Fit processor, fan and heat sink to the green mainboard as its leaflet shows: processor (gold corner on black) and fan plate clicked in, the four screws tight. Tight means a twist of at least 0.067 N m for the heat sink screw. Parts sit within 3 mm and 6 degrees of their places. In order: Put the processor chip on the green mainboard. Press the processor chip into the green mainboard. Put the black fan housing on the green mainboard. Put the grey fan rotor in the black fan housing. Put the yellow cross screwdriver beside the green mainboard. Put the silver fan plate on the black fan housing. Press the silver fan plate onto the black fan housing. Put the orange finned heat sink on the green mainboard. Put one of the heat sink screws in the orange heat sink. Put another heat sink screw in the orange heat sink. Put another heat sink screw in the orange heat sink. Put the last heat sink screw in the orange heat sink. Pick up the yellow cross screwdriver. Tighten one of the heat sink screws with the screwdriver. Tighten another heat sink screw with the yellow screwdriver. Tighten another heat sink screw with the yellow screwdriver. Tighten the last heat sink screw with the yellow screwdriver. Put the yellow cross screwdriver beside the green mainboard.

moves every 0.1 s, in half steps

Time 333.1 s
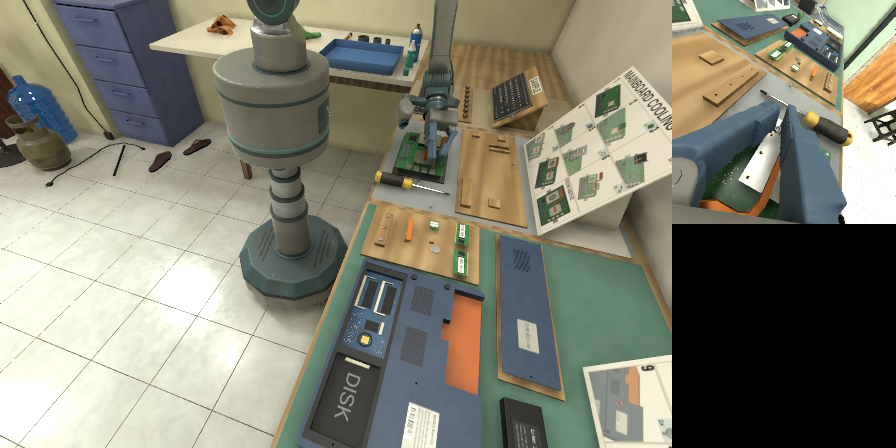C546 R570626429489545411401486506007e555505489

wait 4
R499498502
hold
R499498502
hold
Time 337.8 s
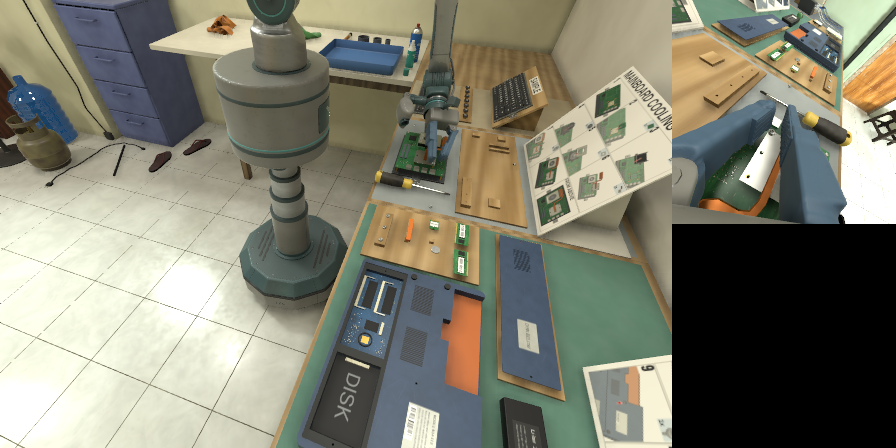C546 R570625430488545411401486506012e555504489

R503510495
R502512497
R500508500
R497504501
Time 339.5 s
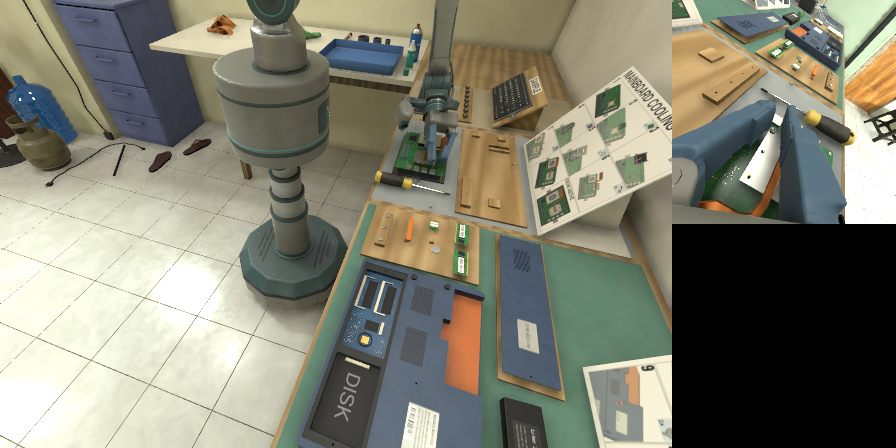C546 R570627429488545411401486506012e556506489

R500478500
hold
R498492499
hold
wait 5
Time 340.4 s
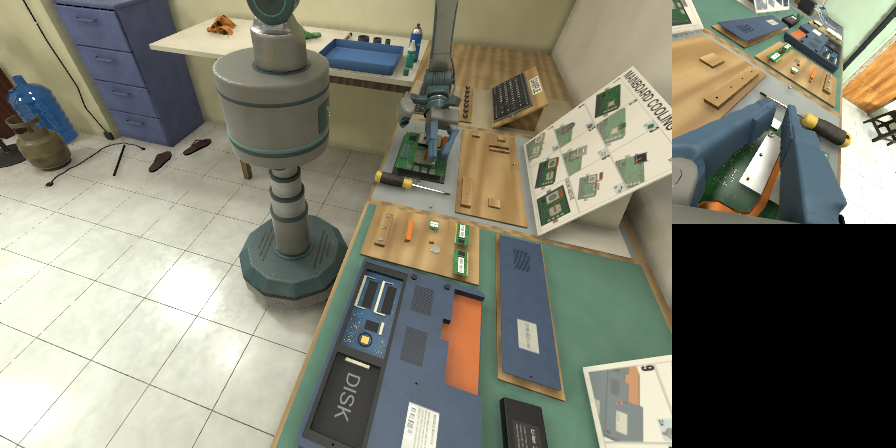C546 R570625429488545411401486506012e555504489

R494496491500506500504
R489496475502512501500
R480504444502528501500
R472514415501544498500
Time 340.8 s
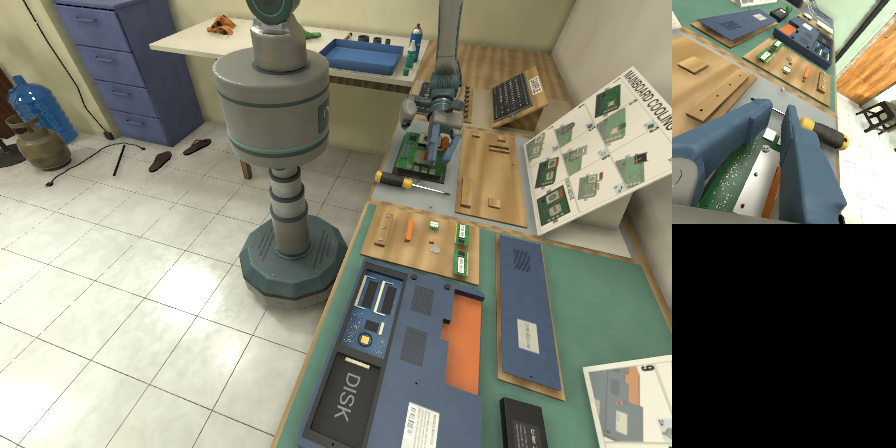C546 R568625422477546414403485519016e555504484

R467522396500554500500
R465524392500556500500
R466520402500552500500
R470516419500546500500
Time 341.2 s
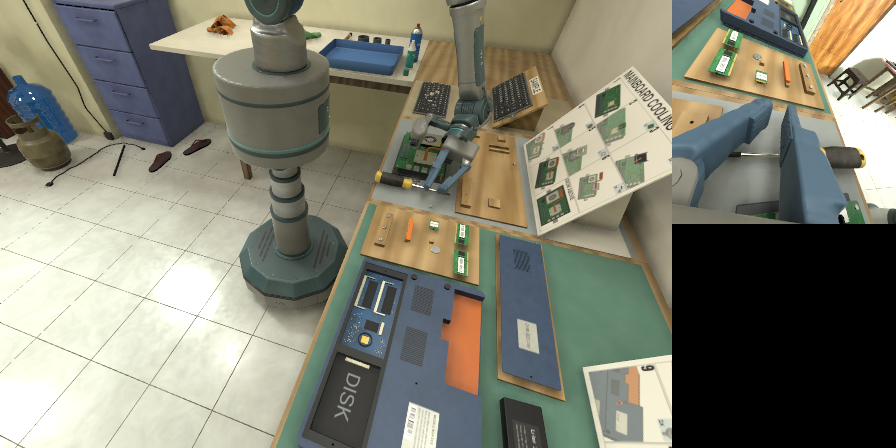C546 R562630402447546429417485553016e555515465

R478510440500534500500
R485508458500522500500
R491502480498510499500
hold
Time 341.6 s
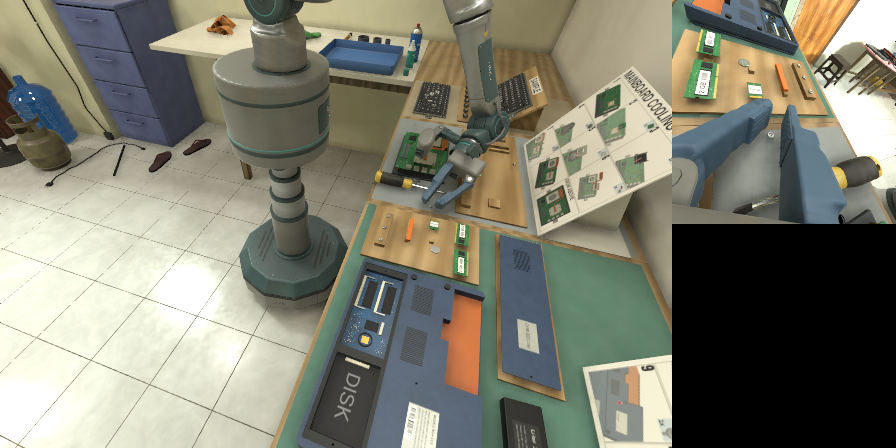C546 R559632394437546438425485565016e553522456

R499496502
hold
hold
hold
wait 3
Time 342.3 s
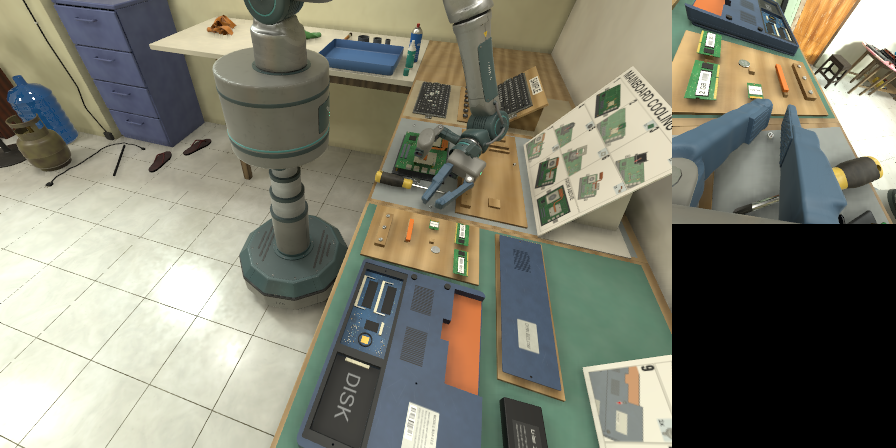C546 R559632394437546437425485564016e553522456

hold
R498496503
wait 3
R501504503
R502510501
R502512501
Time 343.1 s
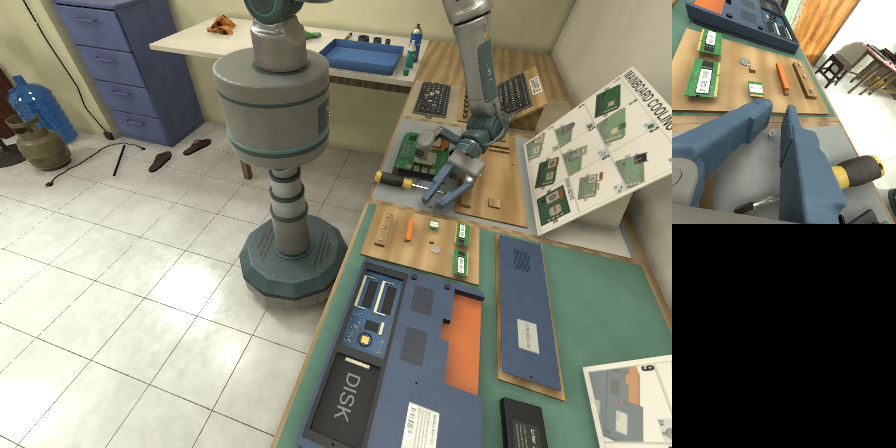C546 R560633394437546437425485564016e553524456

R499510502
hold
hold
hold
hold
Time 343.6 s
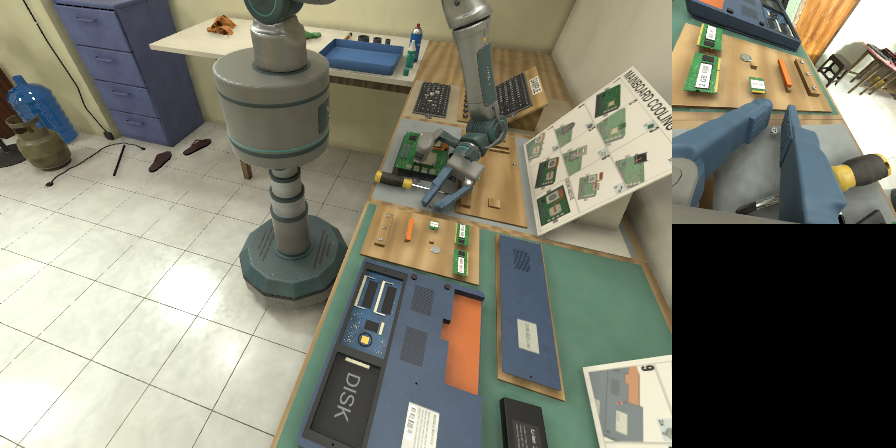C546 R560635394437546437425485564016e554525456

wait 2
R499500502500502500497
R499502502
R499506502
R499504502498500499500
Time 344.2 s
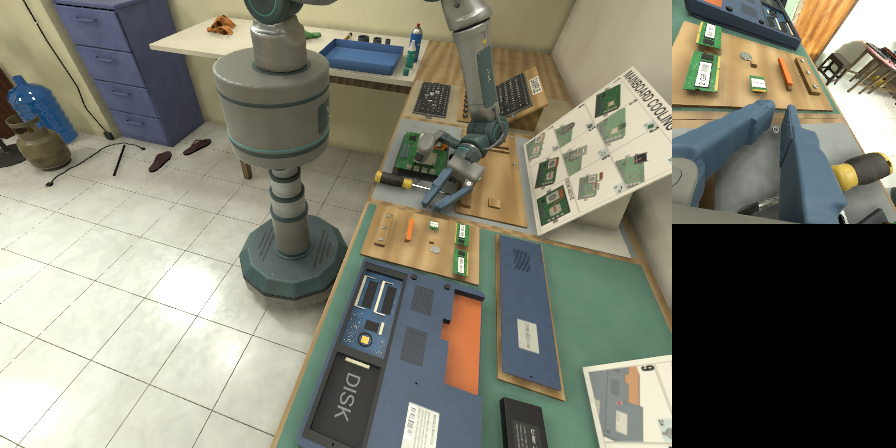C546 R560636394437546438425485565013e554526456

R499502502
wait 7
R499498502
hold
hold
R496498502
hold
hold
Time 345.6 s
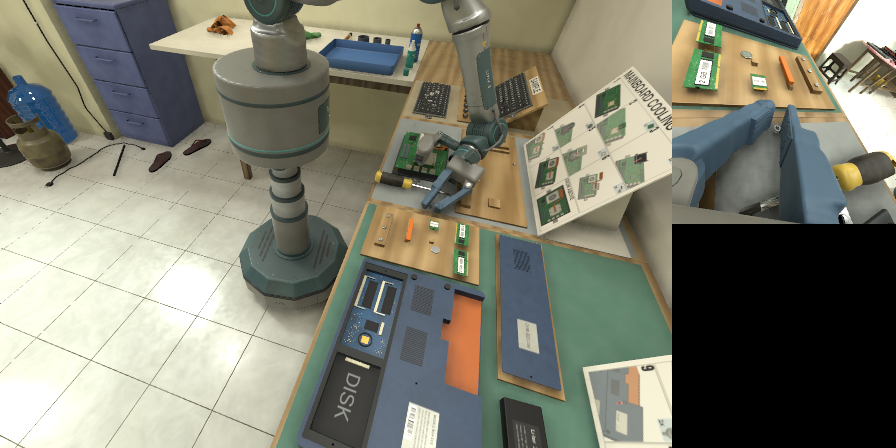C546 R560637394437546437425486565013e554527456

hold
hold
hold
R496500502
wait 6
R496502502
hold
hold
hold
hold
hold
R496502502500500500494
hold
hold
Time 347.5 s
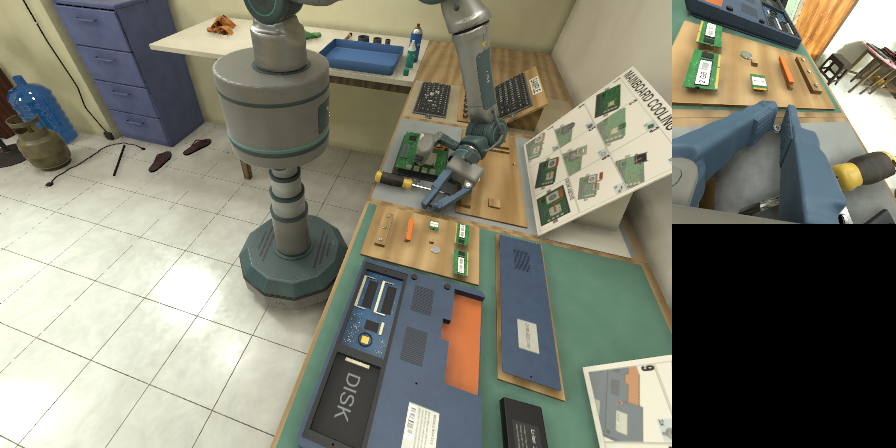C546 R560637394437545437425486565008e554527456

R496502502503500499497
hold
hold
R496490502
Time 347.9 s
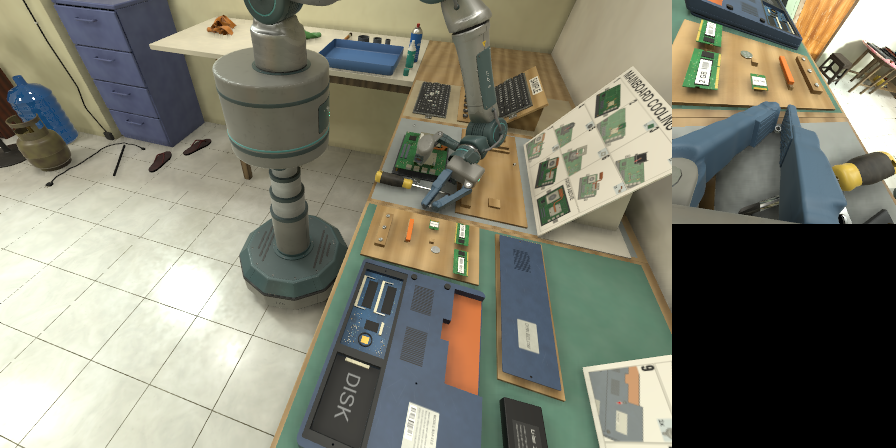C546 R560637394437546437425486565007e554527456

R495476504500502500500
R496454519500510500500
R494442541500520500500
R492452579500538500500
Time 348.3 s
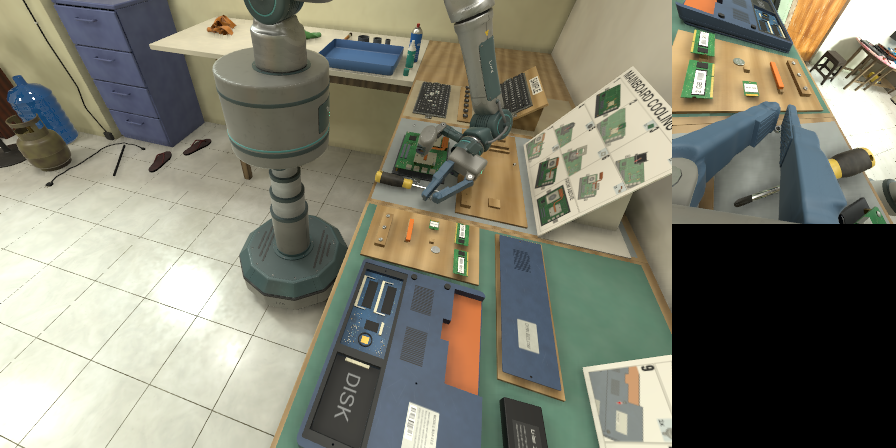C546 R559630398433546441429485569007e553521457

R489474610500556500500
R488490631500566500500
R489494634502568501500
R489494622502562501500
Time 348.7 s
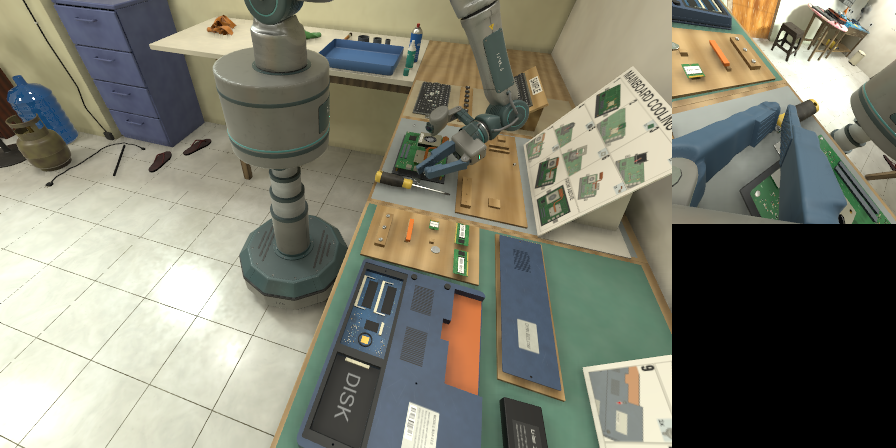C546 R557626421416546472462486591007e555523461

R492496605502554501500
R493496580502542501500
R495498558502530501500
R496498530500518500500
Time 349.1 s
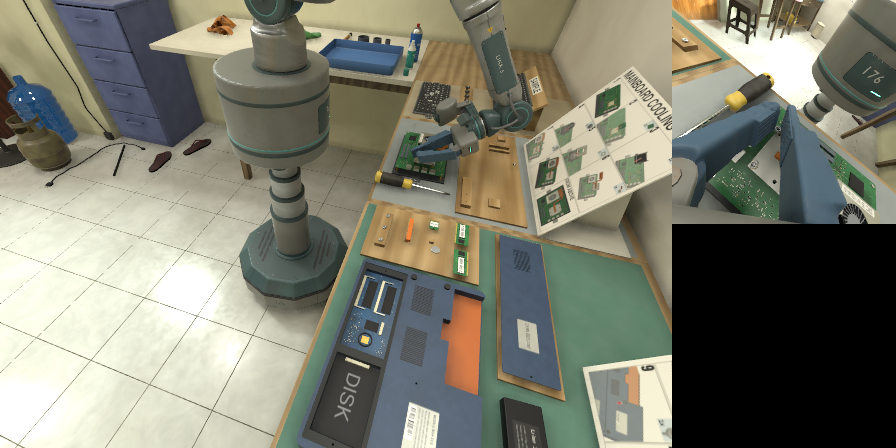C546 R557626438411546498490485598007e556524461

R496498514
hold
hold
hold
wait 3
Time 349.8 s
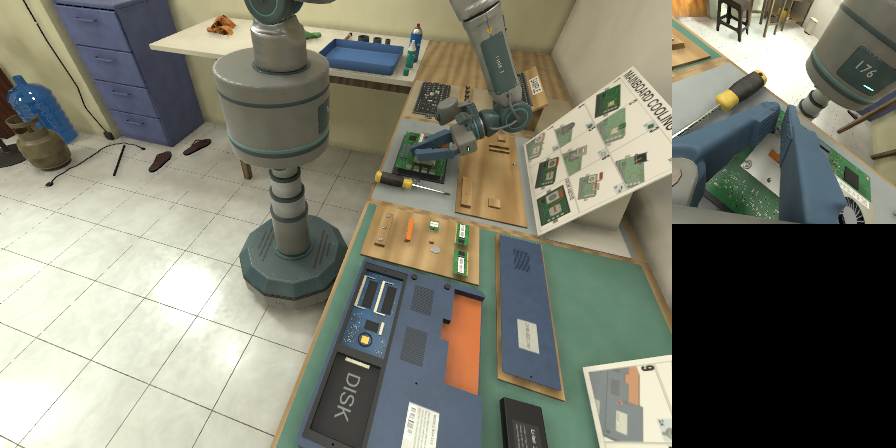C546 R556626439411546501493485599007e555525461

R496502502
R495506501
R493508500499498502500
R496506500
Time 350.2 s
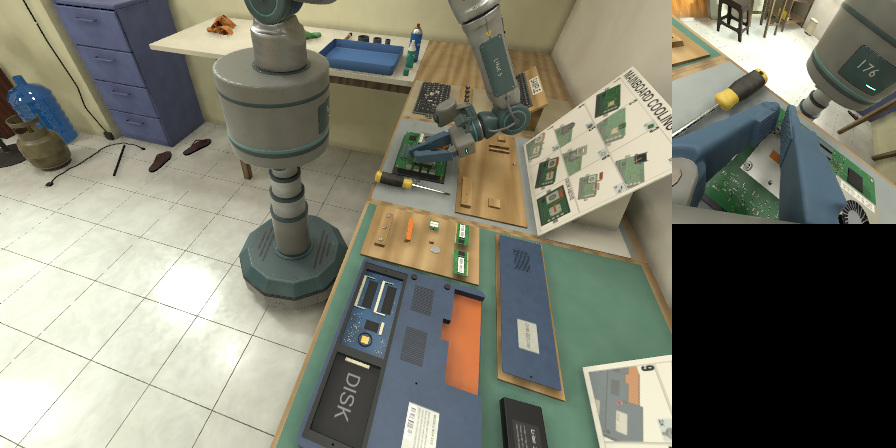C546 R556627439411545500493485599007e556526460

hold
R499498502
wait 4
R499496502
hold
hold
R499498502
hold
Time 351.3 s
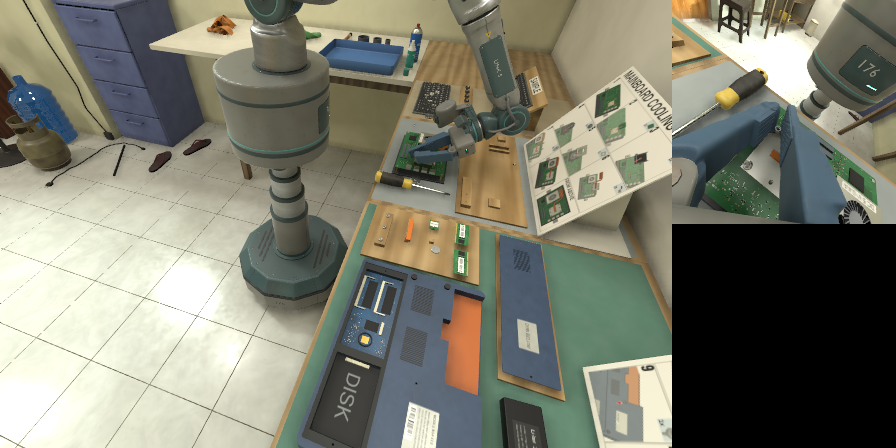C546 R556628439411545500493485599007e556526461

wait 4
R497500501
R497504501
R499506502
R498504503
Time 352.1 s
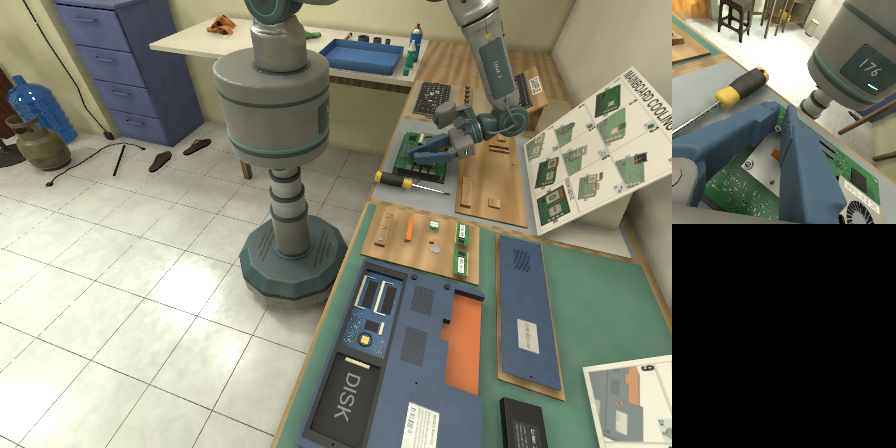C546 R556628439411545500493485599007e556527461

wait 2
R499502502
hold
R501502503
R500502504
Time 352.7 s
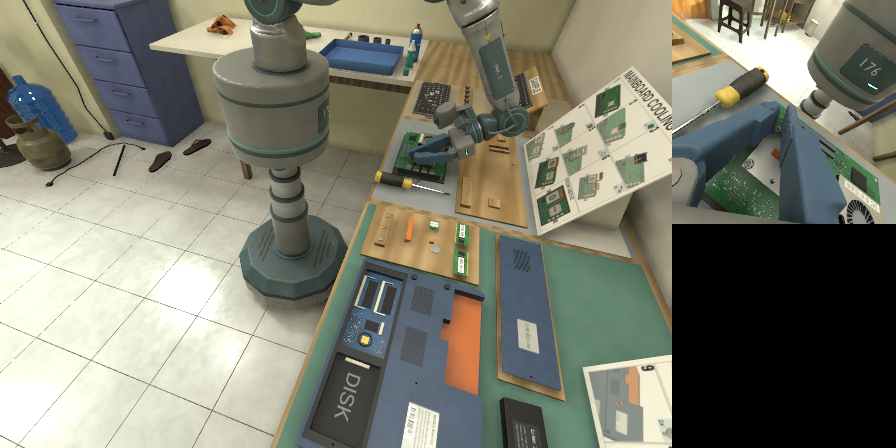C546 R556628439411545500493486599007e556527461

R497502505
hold
hold
R493500503
hold
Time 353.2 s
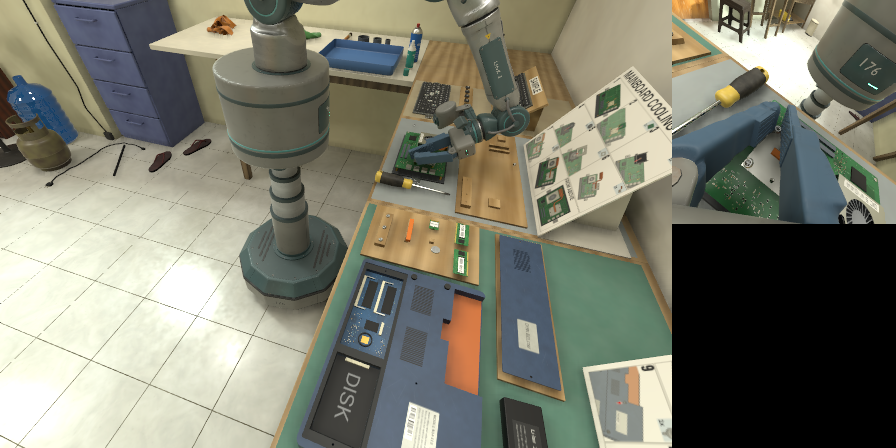C546 R556628439411545500493486599007e556527461

R493500500502502501500
R497500498
hold
R500498500
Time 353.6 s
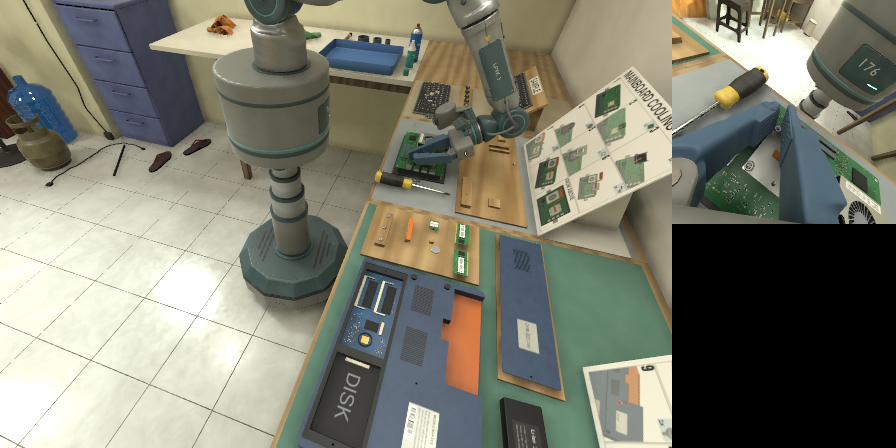C546 R556629439410545501494485599007e556528460

R502498501
hold
R502498504
R501498503
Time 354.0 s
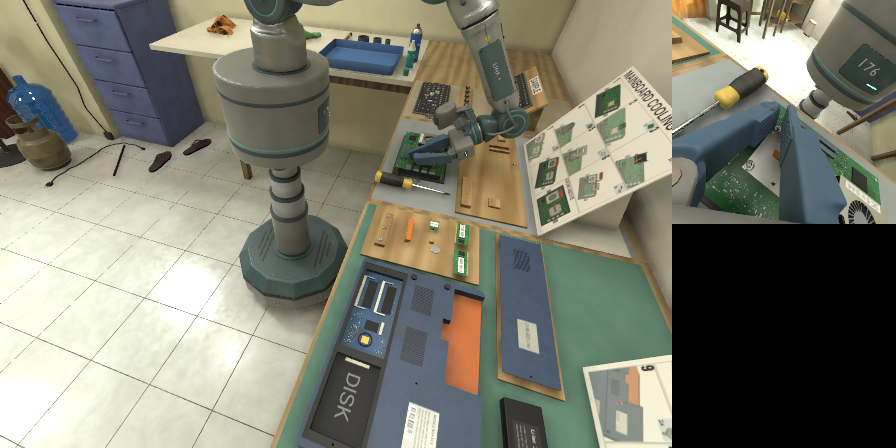C546 R556629439410544501494485599007e556528460

hold
R499498502
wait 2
R499500502
R499502502
hold
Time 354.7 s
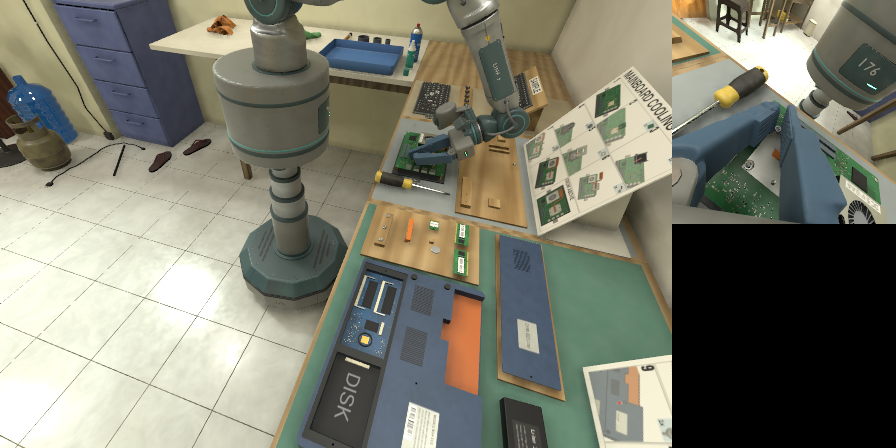C546 R556629439410544501494485599007e556528460

hold
hold
R499498502499500497505
hold
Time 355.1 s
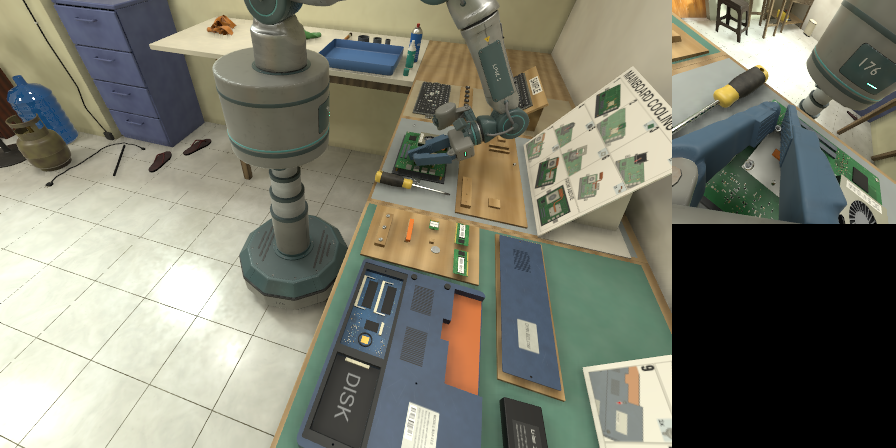C546 R556629439411545501494485599010e556528460

hold
hold
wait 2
R499492502
R498486503
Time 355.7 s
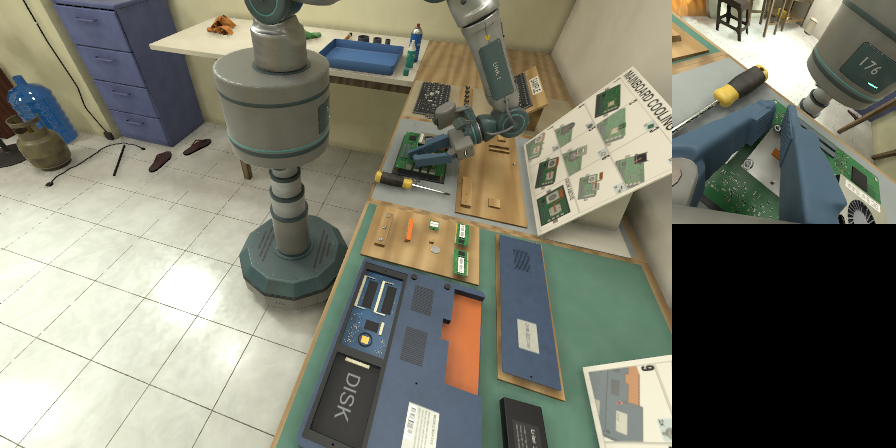C546 R556629439411545501493485599012e556527460

R498480503
R498478503
hold
R498492503
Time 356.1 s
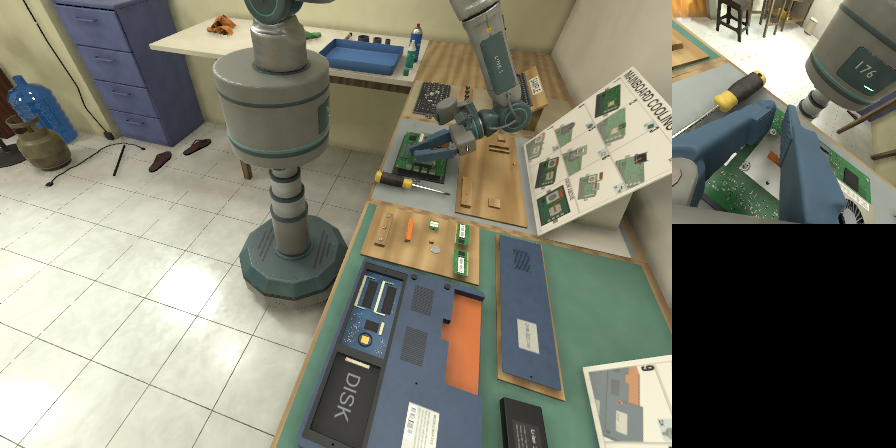C546 R556626439411545501493485599012e555524461

hold
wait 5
R499494509
R503492523500500500504
R507492554500502500500
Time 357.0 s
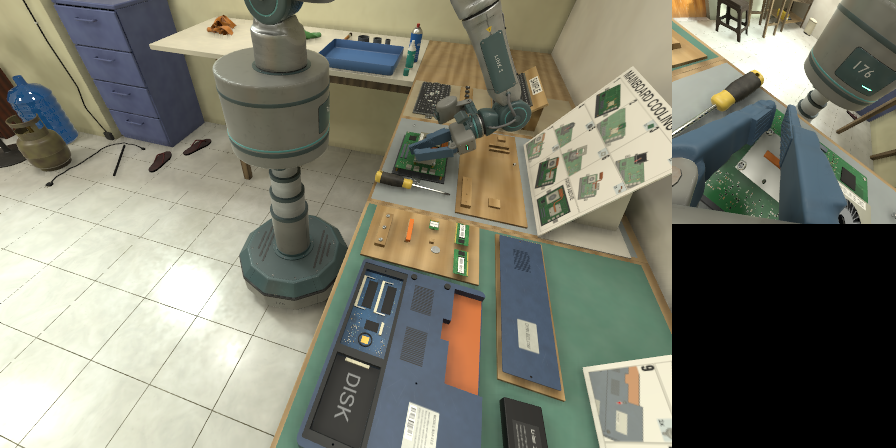C546 R556625441411545501494485599012e556524462

R512498580499504502500
R514500600499506502500
R515502610500506500500
R516502613500508500500
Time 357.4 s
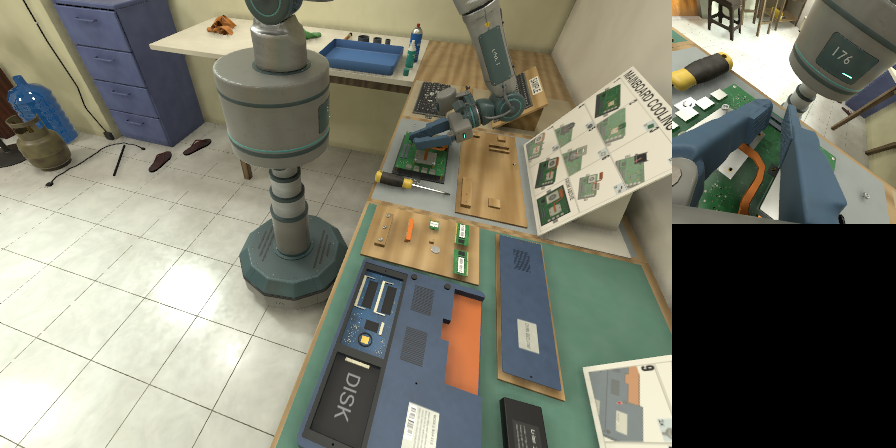C546 R559626459411544503496486599016e559523472

R516502613500508500500
R516502613500508500500
R516502613501508498500
R516504613501508498500
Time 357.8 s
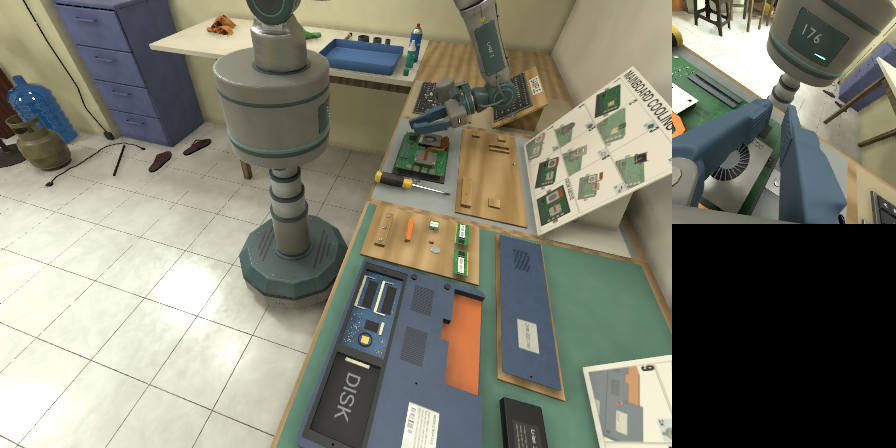C546 R563626481411544507501486599016e561524484

R516504608502508501500
R514508597502506501500
R511514579500506500500
R506522548
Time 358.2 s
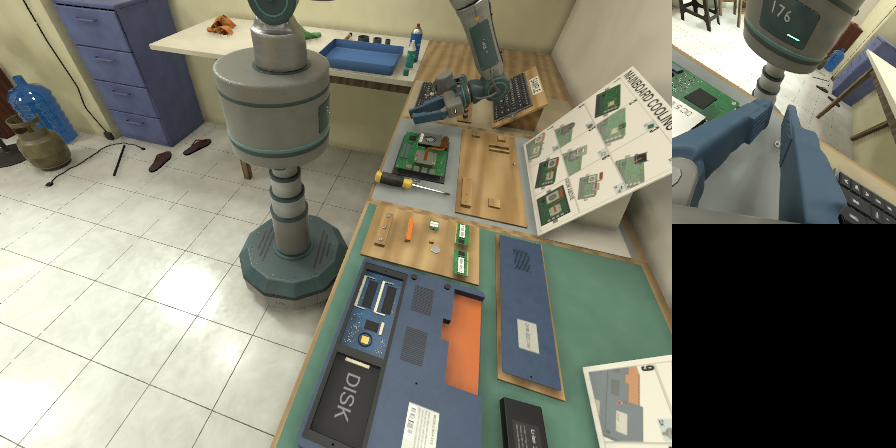C546 R566628501411544510504486599016e562527495

R502526520
R499518502
R497506498
hold
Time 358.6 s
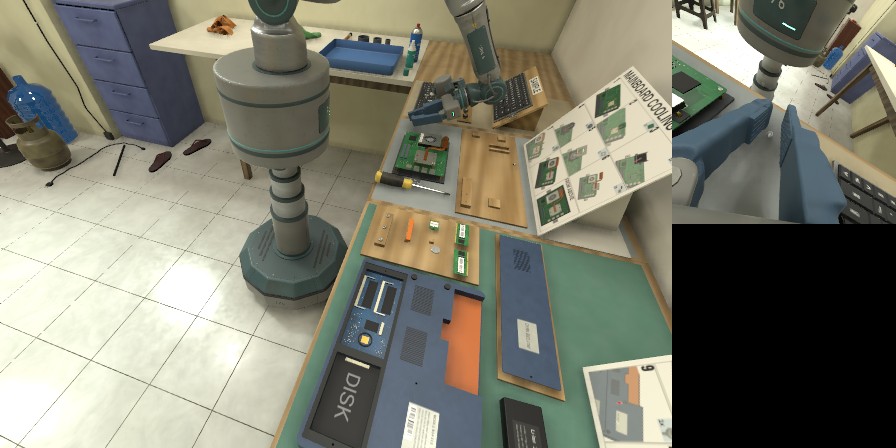C546 R566632503411544511505486599016e563531496

hold
hold
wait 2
R498498496
hold
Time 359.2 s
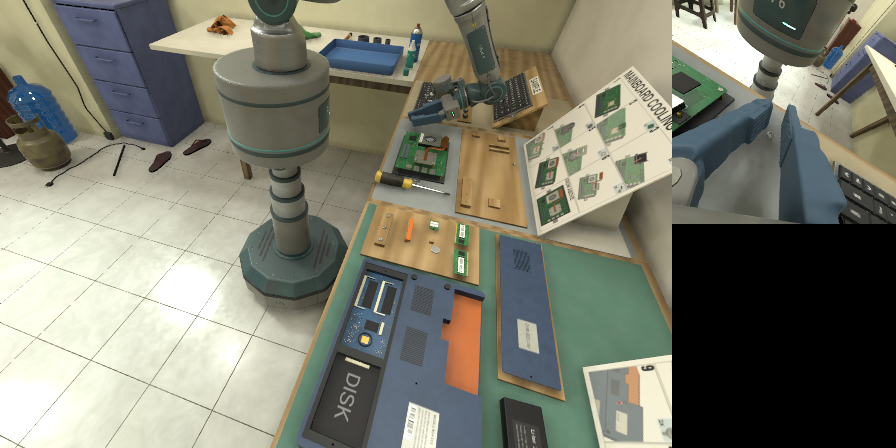C546 R566632503411544511505486599016e563530496

hold
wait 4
R499502497
R499508497502502501500
R499510497
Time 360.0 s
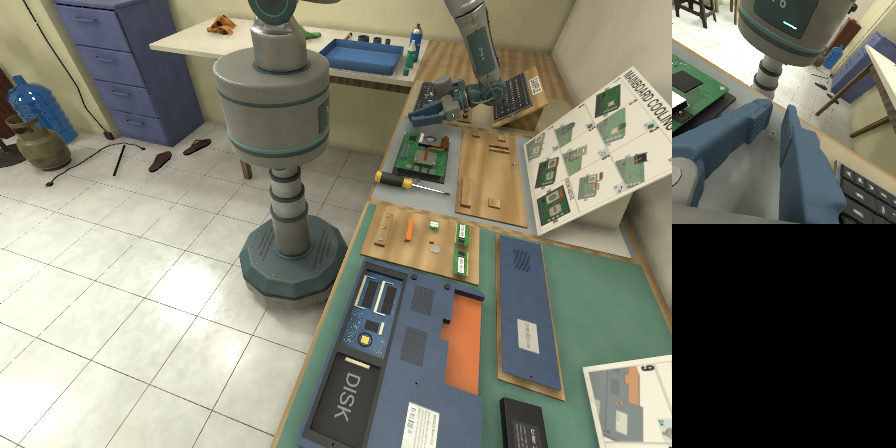C546 R566633503411544512506486599016e563532495

R498510499
R498504499
hold
hold
hold
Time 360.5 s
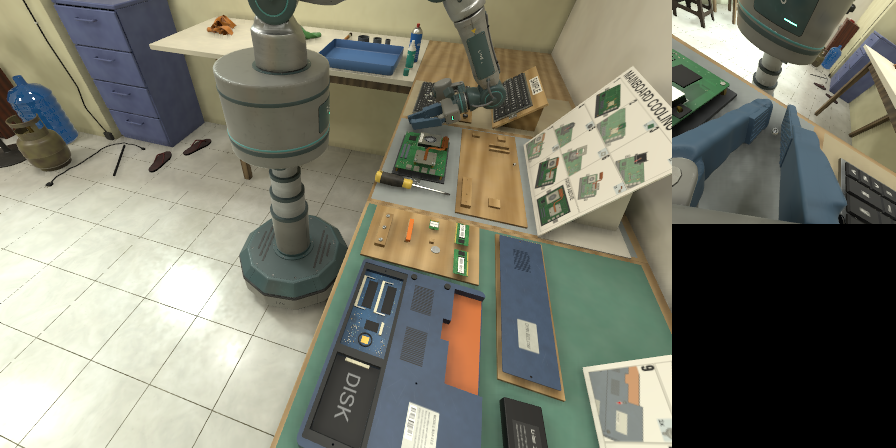C546 R567635503411544512506485599016e563533495

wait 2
R497500501499500497497
R497504501
R496506500
R497506498
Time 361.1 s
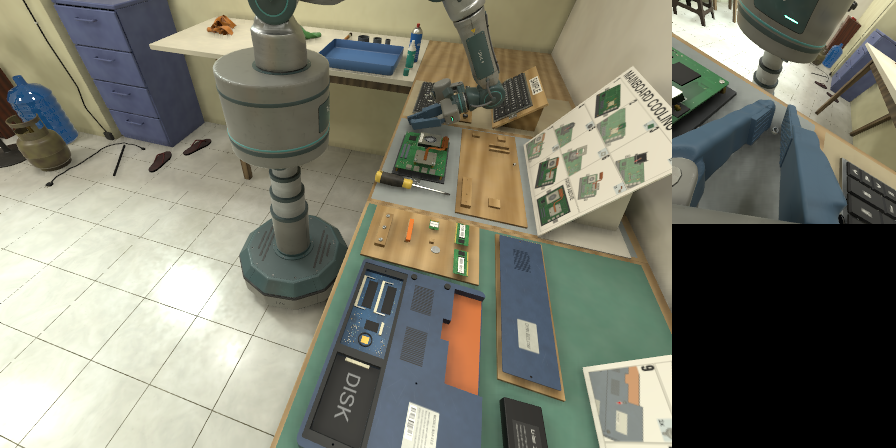C546 R566636503411545512506486599013e563533495

R498504499
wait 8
R497500501
hold
hold
hold
hold
hold
R497500501500500500494
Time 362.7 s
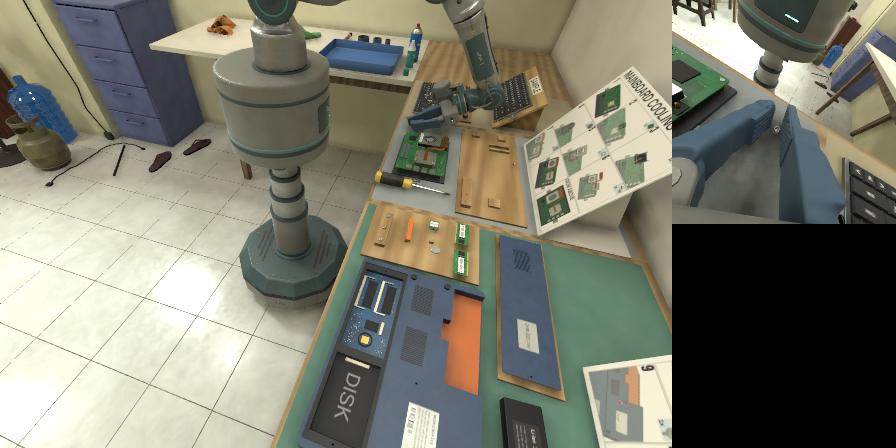C546 R566636503411545512506486599013e563534495

hold
hold
hold
hold
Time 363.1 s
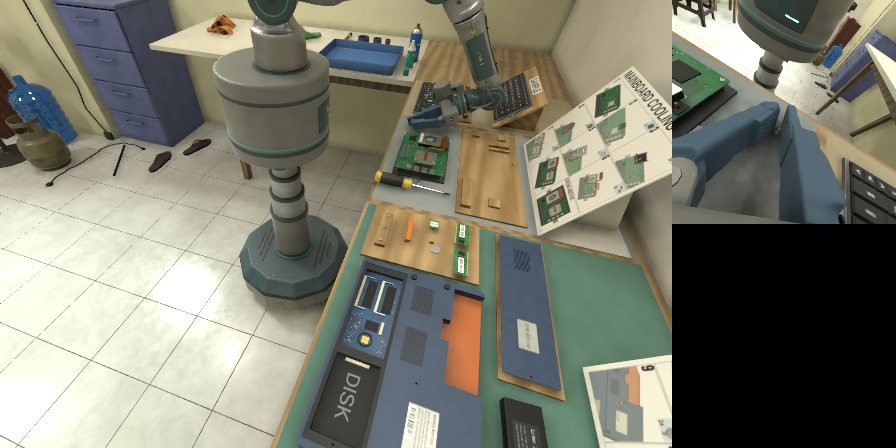C546 R566636503411544512506486599008e563534495

R497500501500500500497
hold
hold
R497490501
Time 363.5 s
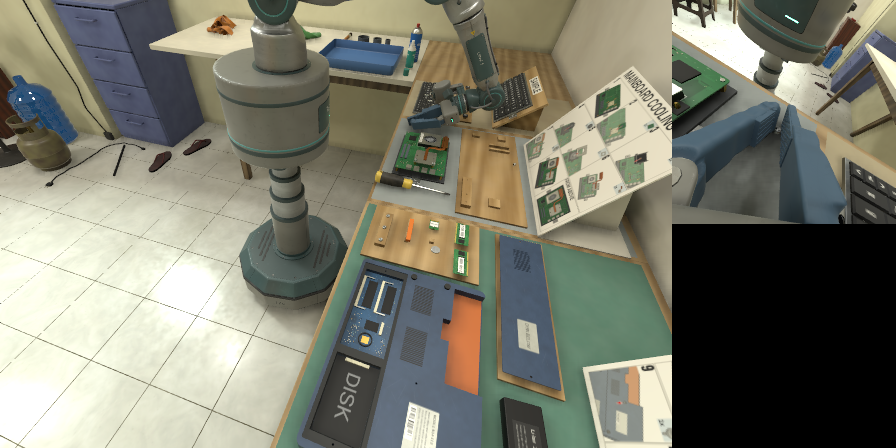C546 R566636503411544512506486599007e564535495

R497476498499502497500
R496454488499510497500
R495442474501524498500
R493454449500546500500
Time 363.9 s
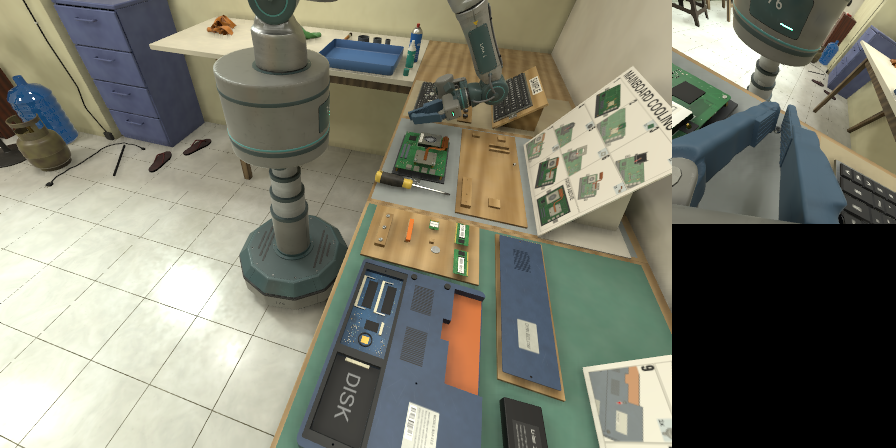C546 R566629501413545518513486598007e562526491

R492476428500564500500
R491492415502576501500
R493494414503578499500
R495494415501578498500
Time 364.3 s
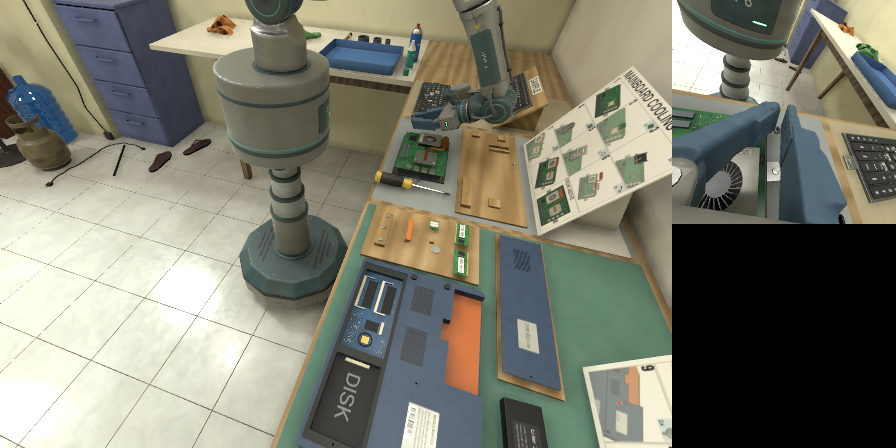C546 R565627485431545557557485581007e556521466

R495494415498576499500
R498496415498576499500
R498496415500574500500
R498496422500568500500
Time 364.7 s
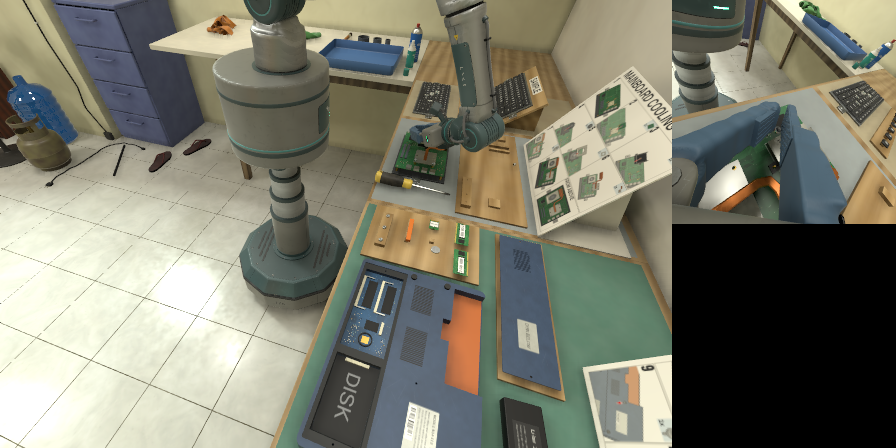C546 R565626468469545584590485541007e543516441

R498496433498558499500
R500498451498544499500
R500498465498530499500
R500498484
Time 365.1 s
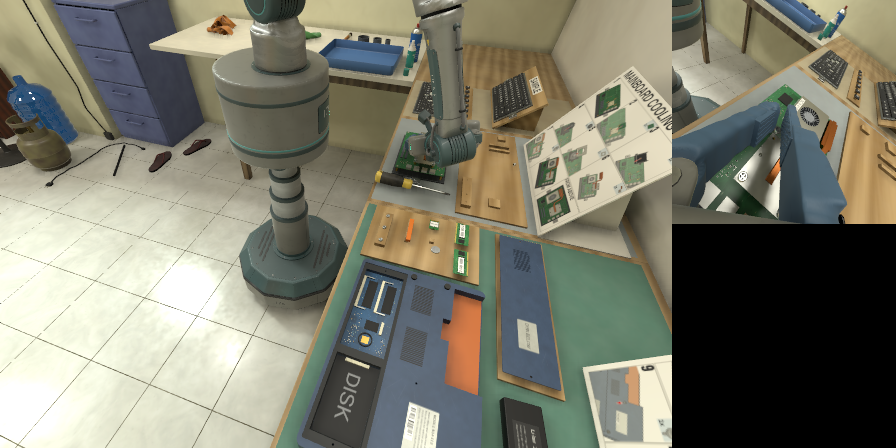C546 R565626457498545589598485509007e533513430

R500496496498504499500
hold
R498498503500500500500
R496498502
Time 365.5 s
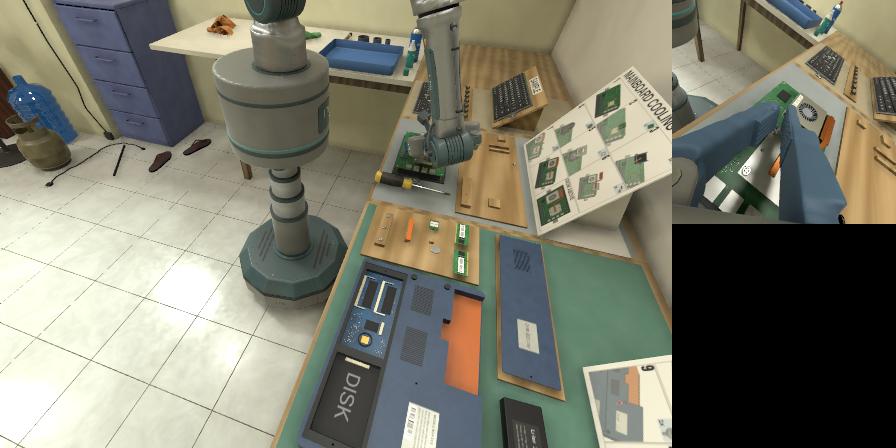C546 R565626456500546589599485507007e532513429

hold
hold
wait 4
R500498504
R499498506
